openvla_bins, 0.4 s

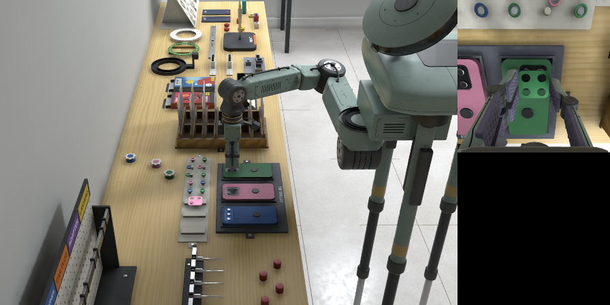R 12 19 1882, 0 83 56, 0 -56 83, 42. Base. Camera 1120, -1 -83 -55

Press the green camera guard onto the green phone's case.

128 141 136 128 128 128 80 128 128 128
